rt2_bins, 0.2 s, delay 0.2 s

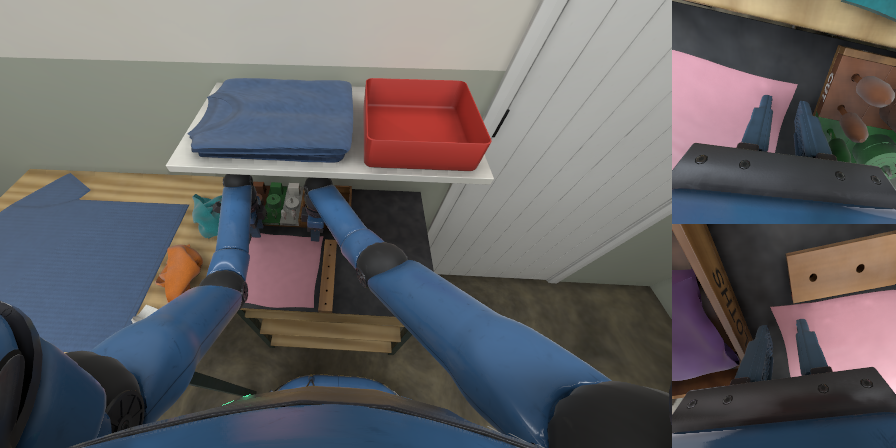R 604 98 32, -3 9 -100, -100 0 3, 30. L 609 299 32, -3 0 -100, 100 0 -3, 28. Head 3 54. Camera 103 4 794, 58 3 -81, 5 -100 0

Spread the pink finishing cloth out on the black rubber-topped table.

0 128 128 123 128 128 128 174 128 128 123 128 128 128 178 128 128
